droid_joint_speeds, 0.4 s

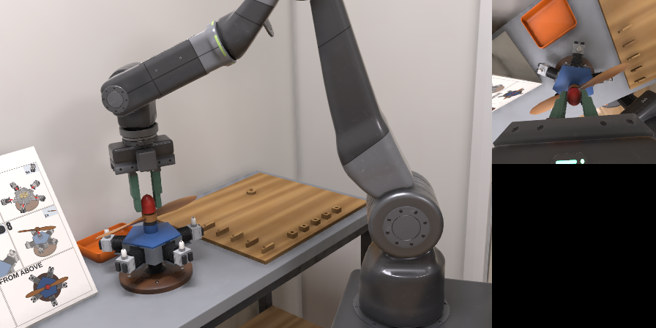R joints -11 27 87 0 66 59, 528 21 974, 0 0 -100, -75 -66 0, 27. Torso joints 405. Base. Camera -26 988 1424, 32 -89 -33, -94 -32 -6

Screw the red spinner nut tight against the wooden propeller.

[-0.01, 0.00, 0.01, 0.00, -0.01, 2.14, 1.00, 0.000, 0.000, 0.000, 0.000]
